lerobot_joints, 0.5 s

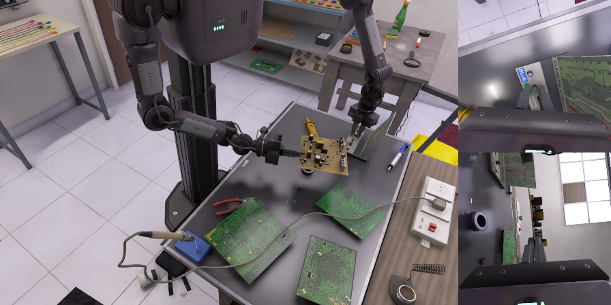R joints 0 6 -80 62 47 24 114, 346 154 135, 78 62 2, -2 -1 100, 2. L joints 61 66 -120 69 -32 7 6, 347 526 33, 0 -1 -100, 100 -6 0, 18. Torso joints 811. Base. Camera 769 -493 847, -57 44 -70, 61 79 0
{"right_j1.pos": 0.3, "right_j2.pos": 5.6, "right_j3.pos": -79.8, "right_j4.pos": 62.5, "right_j5.pos": 46.6, "right_j6.pos": 24.5, "right_j7.pos": 114.1, "right_grip.pos": 2, "left_j1.pos": 60.8, "left_j2.pos": 66.3, "left_j3.pos": -120.3, "left_j4.pos": 68.6, "left_j5.pos": -31.8, "left_j6.pos": 7.0, "left_j7.pos": 6.0, "left_grip.pos": 16, "t1.pos": 810.6, "forward.pos": 0.0, "left.pos": 0.0, "turn_left.pos": 0.0}

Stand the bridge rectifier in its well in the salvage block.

{"right_j1.pos": 0.3, "right_j2.pos": 5.4, "right_j3.pos": -79.7, "right_j4.pos": 62.0, "right_j5.pos": 46.8, "right_j6.pos": 25.3, "right_j7.pos": 114.4, "right_grip.pos": 0, "left_j1.pos": 70.3, "left_j2.pos": 75.7, "left_j3.pos": -118.0, "left_j4.pos": 84.5, "left_j5.pos": -42.2, "left_j6.pos": -0.9, "left_j7.pos": 1.4, "left_grip.pos": 16, "t1.pos": 810.7, "forward.pos": 0.0, "left.pos": 0.0, "turn_left.pos": 0.0}
